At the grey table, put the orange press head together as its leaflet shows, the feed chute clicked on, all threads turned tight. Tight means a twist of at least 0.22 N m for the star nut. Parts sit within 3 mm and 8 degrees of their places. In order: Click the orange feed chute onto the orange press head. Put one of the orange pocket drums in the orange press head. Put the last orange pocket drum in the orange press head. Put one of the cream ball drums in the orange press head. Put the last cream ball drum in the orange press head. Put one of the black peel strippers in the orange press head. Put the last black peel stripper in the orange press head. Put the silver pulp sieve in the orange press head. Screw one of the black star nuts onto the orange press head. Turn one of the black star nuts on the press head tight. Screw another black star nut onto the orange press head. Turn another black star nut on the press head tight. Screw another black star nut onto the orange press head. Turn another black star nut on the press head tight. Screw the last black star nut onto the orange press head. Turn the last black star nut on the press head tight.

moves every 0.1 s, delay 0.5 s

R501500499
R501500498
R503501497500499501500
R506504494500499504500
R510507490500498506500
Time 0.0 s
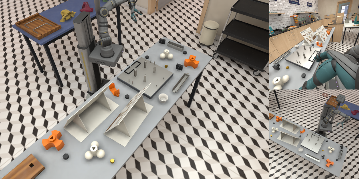C549 R511748694568566468448514416081t513490603i518589604m503590605e429732687

R514511487500496509500
R518514482500495511500
R521518478500494514500
R523521473501493516500
R524524469502491518500e518497490
R524526465503490520500e519496487
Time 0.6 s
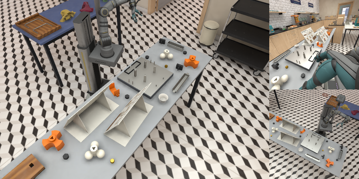C549 R515751691564571470450509414081t513490603i518589604m503590605e431732687

R523528461504488521500e519496485
R522528457506487521500e518496483
R519529453507485521500e517497481
R516529449508484520500e515496478
R513529447508483520500e513496476
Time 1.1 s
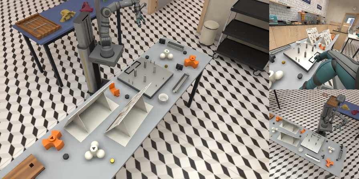C549 R523760680548585477458499409081t513490603i518589604m503590605e438731684

R509527445509482518500e511496474
R505524444510480516500e507496473
R500522443510479514500e502496473
R496519442509478512500e499496473
R492516442508478510500e496497474
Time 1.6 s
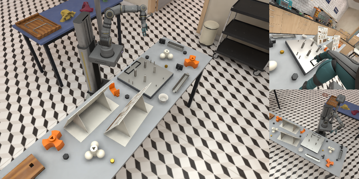C549 R531775658519598495483499402081t513490603i518589604m503590605e446730677

R489512443507477508500e492497476
R485509444505477506500e489497479
R482506446503477504500e486497482
R479503447500478503500e484497485
R477500449498479502500
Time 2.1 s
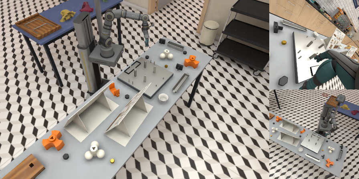C549 R530784636498599511511511401081t513490603i518589604m503590605e448728665

R475498451495479502500
R474496453493480502500
R473495455492481502500e484499499
R473494458490483503500e486499502
R472493461489484503500e487499505
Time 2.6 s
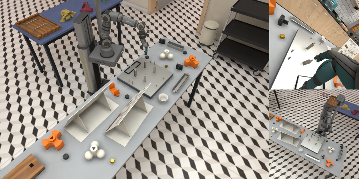C549 R522786613487598512542516411081t513490603i518589604m503590605e442727657

R471492464488485504500e488499507
R473492468488487504500e490499507
R475492471489489505500e492500507
R477492475489491505500e494500507
R479493478490492505500e495500507
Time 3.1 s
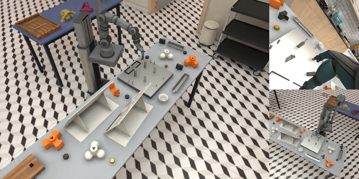C549 R511784593482598495566508425081t513490603i518589604m503590605e435727657

R481494482491493505500e496500507
R484495485493495505500e498500506
R488496489494496504500
R492497492
R495498495498498501500
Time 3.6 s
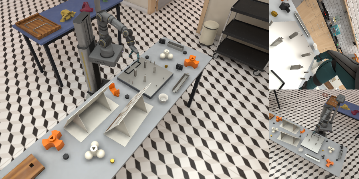C549 R499780579478594474578501437081t513490603i518589604m503590605e431726660

R498499497499499501500
hold
hold
hold
hold
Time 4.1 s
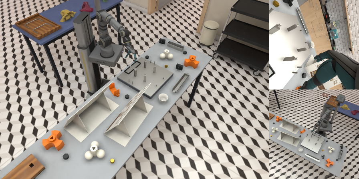C549 R494779575476591466581500441081t513490603i518589604m503590605e430726662

hold
Rt500497499i500504498m500502499
Rt500490495i500512494m500508496
Rt498484491i500517490m500515491
Rt500483488i500518488m500518488
Rt500488489i500514489m500514489
Rt501493493i500509491
Ri500507493
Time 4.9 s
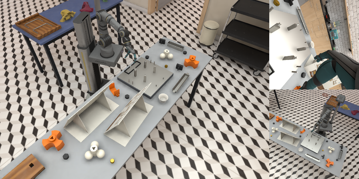C549 R494779575475591466581500442081t513484601i518594602m503594603e430726662

hold
Ri500500499 B500500499
Ri500499500 B503497490
B507491474
B511485457
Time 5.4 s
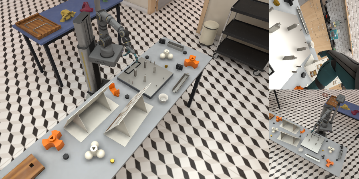C549 R494779575475591466581500442081t513469589i518610591m503611591e430726662

B514481443
B516478434
B516477430
B516477432
B515480439
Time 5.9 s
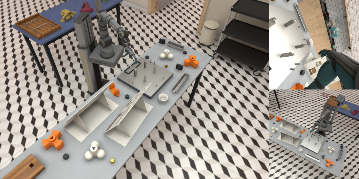C549 R487779564472591468576500435081t513468589i518610590m503611591e432726657

B512484450
B508489466
B504495484
hold
hold
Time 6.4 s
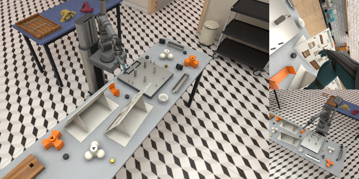C549 R466779537466591475559500419081t513468589i518610590m503611591e433726641

hold
hold
R500512499t500502502i500497502m500498502
R500525499t500505505i500494505m500495505
R499539498m500495504
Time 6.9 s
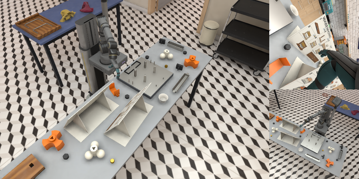C549 R461779533465591477555500416081t513468589i518610590m503611591e433726636

R499547498i500495504m500495504
R499551498t500502501
R500550498500501500500t500502501
R500542499t500501500
R500532500t500503501i500496502m500497501
R500518500t500500501i501500500m500499500
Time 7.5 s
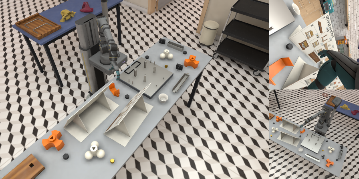C549 R461788533464591477555500416081t513473593i518605594m503606595e434726634

R501508500t500501501i500498501m500498500
Rt500506503i500496502m500497501
Rt500511506i499492504m500495502
Rt500499500i500503499m500502500
Rt500495498
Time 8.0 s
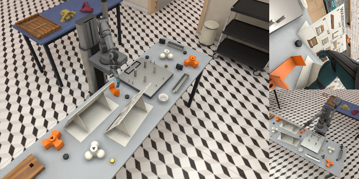C549 R461807532464591477554500416081t513475594i518601596m503603597e437727628

Rt500493496
R500500499
R499500498
hold
hold
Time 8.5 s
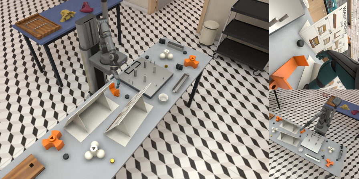C549 R461808532464591477554500416081t513479597i518601597m503602597e437727628

hold
hold
R501510500
R501521501500499500500
R500529501
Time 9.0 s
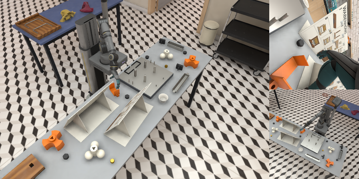C549 R461808532464591477554500416081t513475595i518603596m503603597e437727628

R500529501
R500525500
R501521500
R500513500500500499500
R501506500
hold
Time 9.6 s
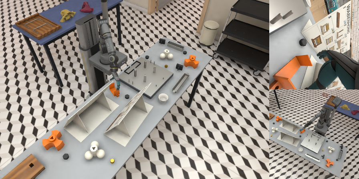C549 R461815532464590477555500416081t513475595i518603596m503604597e438727624

Rt500503501i500495503m500497502
Rt500505503i500492504m500495503
Rt500504503i500493505m500495504
Rt500502501i500495503m500495503
Rt500496497i500495503m500495503
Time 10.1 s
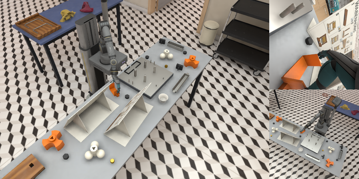C549 R461821532465591477555500416081t513475595i518603596m503604597e440728620

Ri500493504m500494503
Rt500496497m500495503
Ri500500499m500495503
Rt500499499i500502499m500495502
Rt500499499m500495501
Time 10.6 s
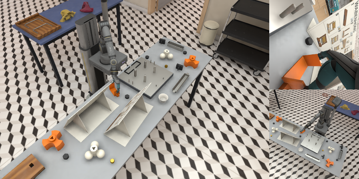C549 R461821532465591477555500416081t513479597i518595601m503597601e440728620

Rt500499499m500495500
Rt500499499m500495500
Rt500498499m500495500
Rm500495500
Ri500498500m500499500
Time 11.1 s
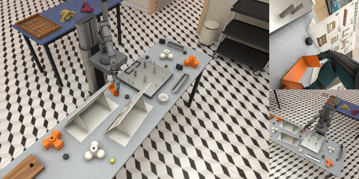C549 R461821532465591477555500416081t513474593i518594602m503589605e440728620

Rt500504503i500493503m500498501
Rt500510506i500489503m500496500
Rt501514508i500487504m500493501
Rm500493500
Rt500515506i500487503m500487499
